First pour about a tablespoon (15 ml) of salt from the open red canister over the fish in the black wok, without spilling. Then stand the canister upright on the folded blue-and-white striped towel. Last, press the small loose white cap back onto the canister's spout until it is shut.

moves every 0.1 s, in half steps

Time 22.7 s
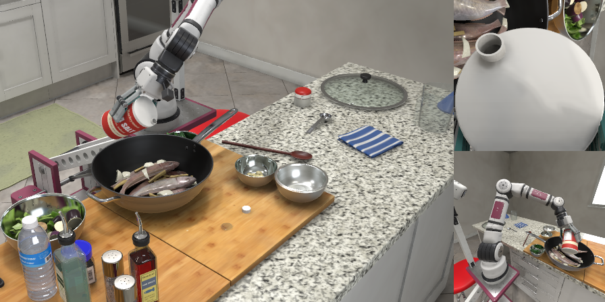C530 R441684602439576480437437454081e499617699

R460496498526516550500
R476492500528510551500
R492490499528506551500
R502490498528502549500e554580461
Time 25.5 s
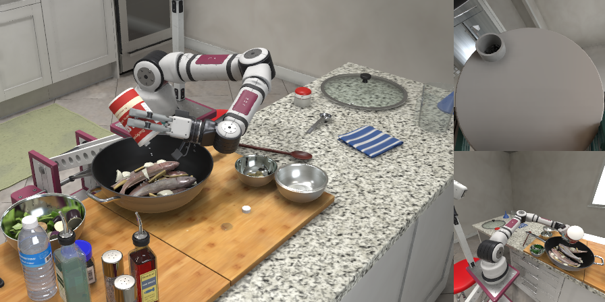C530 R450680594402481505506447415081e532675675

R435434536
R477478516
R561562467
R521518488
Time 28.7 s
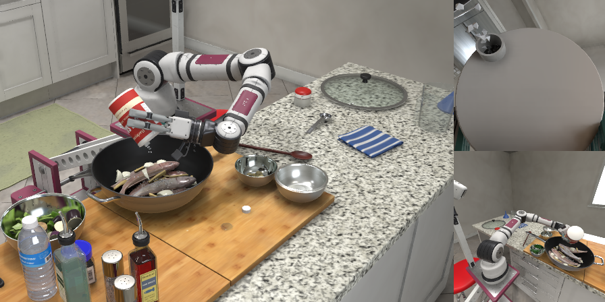C530 R448679595402482505506447416081e531675675

R436432539
R477476514
R559562465e502538482
R519518490
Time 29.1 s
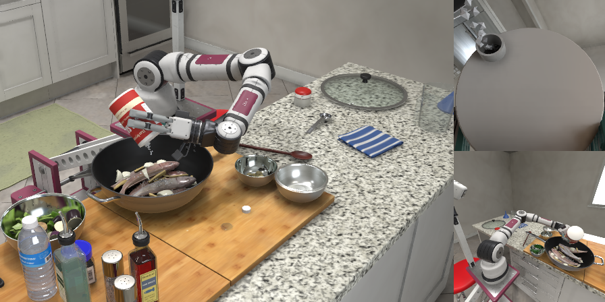C530 R450681594402481505506447415081e531674674

R434432538
R477476516
R561562465
R519518488
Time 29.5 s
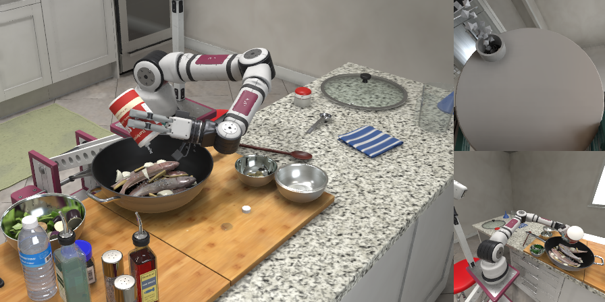C530 R450681594402481505506447415081e532675675

R434430538
R477474516
R561564465
R519518490e501512492
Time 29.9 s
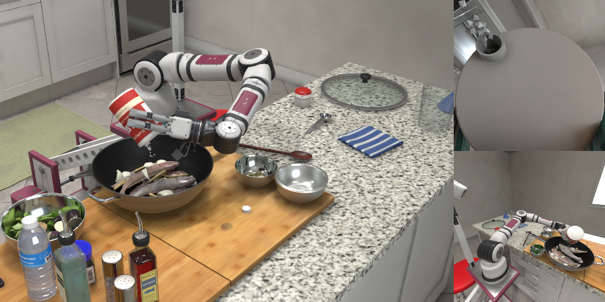C530 R450681594402481505506447415081e532675675

R434432538
R475474516
R563566463498498498500
R544554476495500492500
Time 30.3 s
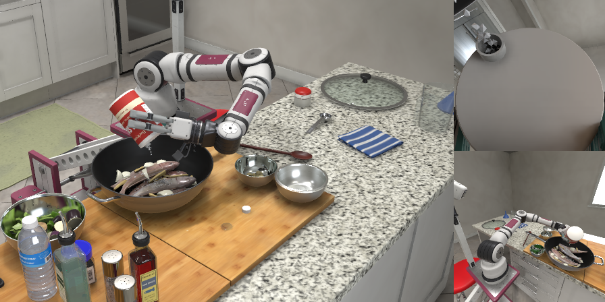C530 R449680594402482505506446416081e532674675

R464482521488502477500
R441470535477500460500
R462500525468500449500
R479516516468500449500
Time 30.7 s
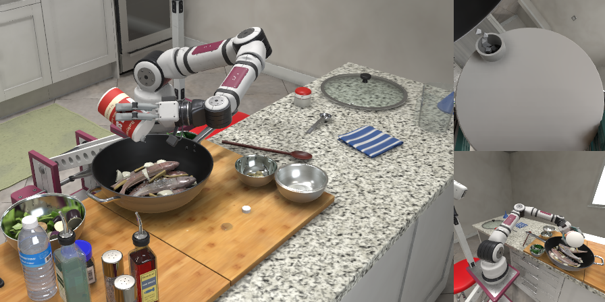C530 R441680599401514506486433427081e528659678

R481514514474500456500
R487506507484500473500
hold
R500498502
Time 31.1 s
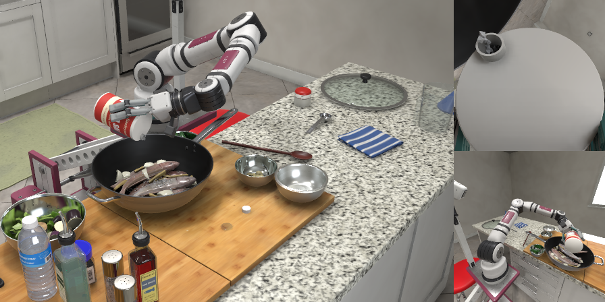C530 R439682600405530504475429434081e523649681

R500496502500500500500
R498496502
hold
hold
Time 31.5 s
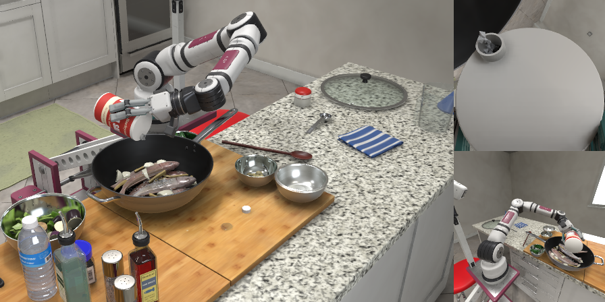C530 R439682600405531504475429434081e523649681

R496498504491500485500e481466508
R493500505483498470500
R498498504477496460500
R512502497476494456500
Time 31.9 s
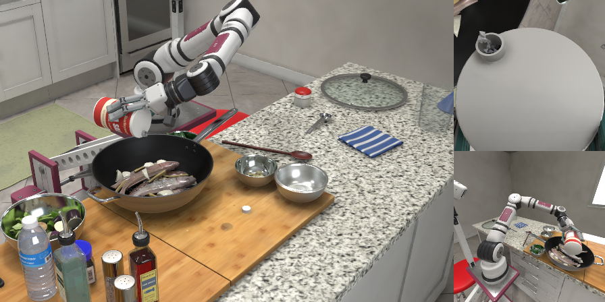C530 R438683601414551496460428443081e517638685

R525498492474488452500
R537496487474484452500
R552492480478478452500
R564492478482474454500
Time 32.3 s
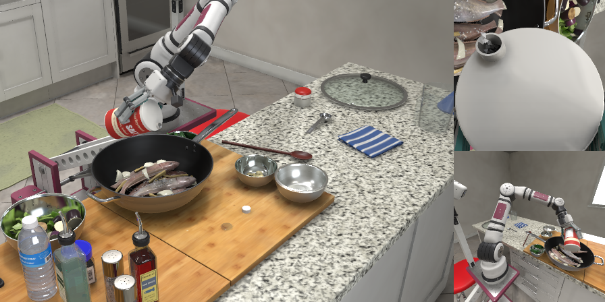C530 R448683597438575475443436448081e505622695

R576488477484472454500
R584488477486470455500
R586488479488468453500
R590488484492468453500
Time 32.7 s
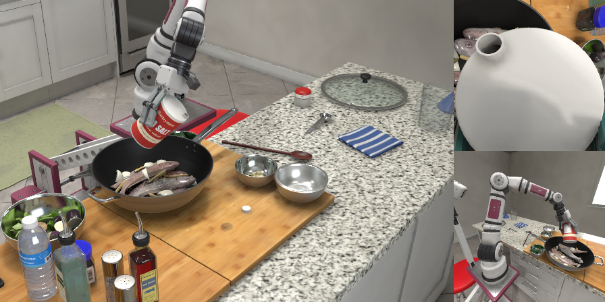C530 R466681592474587457436452440081e487609703

R589486488496468453500
R593486490496468451500
R593484494500468452500
R596486500502468454500
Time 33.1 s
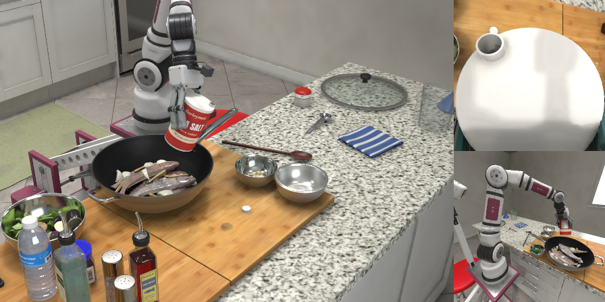C530 R487679589515588455439473426081e471604702

R606488503504464456500
R616492508507460461500
R621498515509458469500
R623502521508456477500
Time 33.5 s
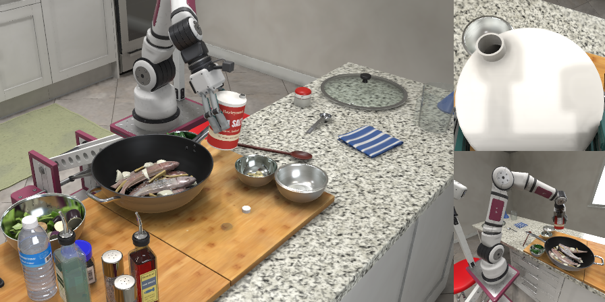C530 R512678591548582469458490410081e470605695

R624506527505456484500
R622510533505456490500
R619514541505456494500
R615514544502456496500
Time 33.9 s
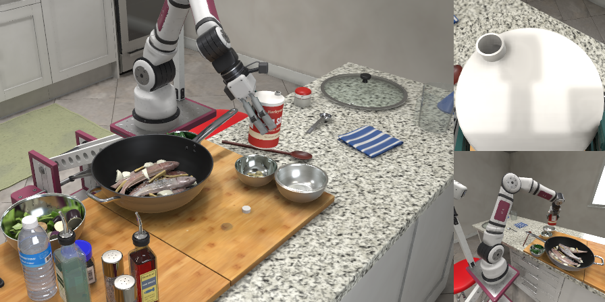C530 R538681598560580490489495401081e479610688

R614514550502456496500
R612512556502458498500
R607512560502460498500
R607510566502460496500
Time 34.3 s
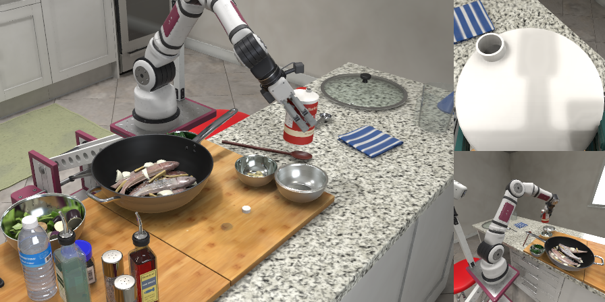C530 R562684610561579510520497402081e488616682

R602510569502458496500
R598510571502460498500e553540487
R594510576502462498500e553540491
R593510582502462498500e551542492
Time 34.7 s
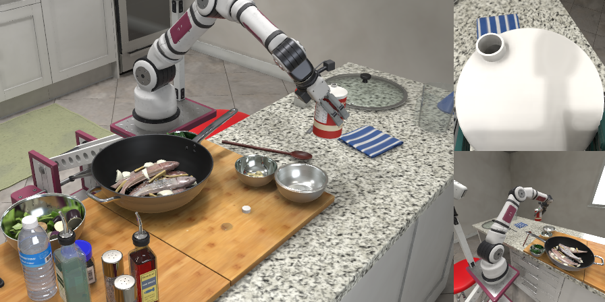C530 R582687623556578527545498411081e500625679

R587508584502462498500e553546493
R585508588502462498500e556550497
R580510589504464498500
R578516593504466498500
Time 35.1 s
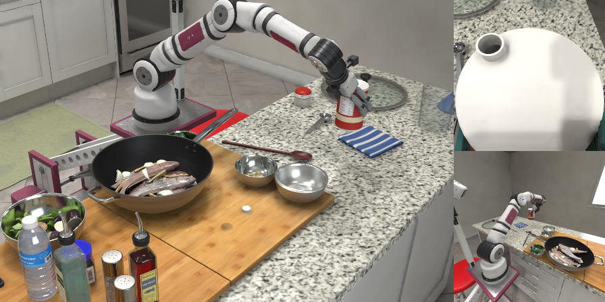C530 R603690644545578544571499429081e511635678

R572528593502470498500
R568538594502472498500
R558552589502478500500
R551564583502484500500
